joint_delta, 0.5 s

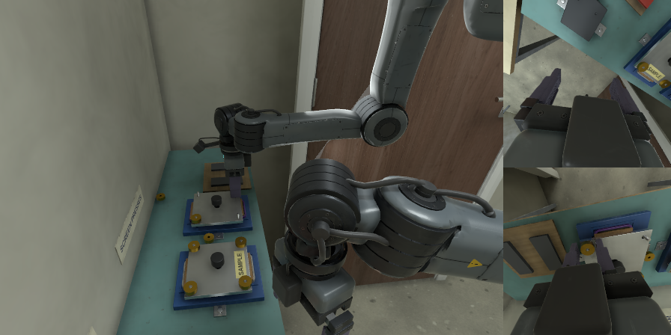R joints -5 0 27 96 55 -93 120, 300 -465 49, 0 0 -100, 37 93 0, 33. L joints 8 -7 -38 92 -3 -102 42, 390 -41 129, 0 0 -100, 0 -100 0, 94. Torso joints 575. Base. Camera 557 123 517, -40 -75 -53, -88 47 -1

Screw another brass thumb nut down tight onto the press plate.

R479464560536225512086500 B500500500
